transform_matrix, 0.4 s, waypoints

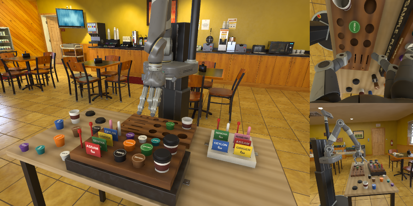R 401 248 156, 1 1 -100, 91 41 1, 58, tips 0 -42 176, 30 123 158, 0 40 178, -30 123 159. Base. Camera 1004 790 478, -69 -62 -36, -67 74 1
matrix: -0.410 0.912 0.008 0.401 0.912 0.410 0.006 0.248 0.002 0.010 -1.000 0.156; gripper: 0.058; thumb: 0.000 -0.042 0.176; index: 0.030 0.123 0.158; middle: 0.000 0.040 0.178; ring: -0.030 0.123 0.159
base: 0.000 0.000 0.000

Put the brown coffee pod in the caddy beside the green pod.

matrix: -0.057 0.998 0.004 0.504 0.998 0.057 -0.003 0.150 -0.003 0.003 -1.000 0.157; gripper: 0.059; thumb: 0.000 -0.041 0.176; index: 0.030 0.125 0.156; ring: -0.030 0.125 0.156
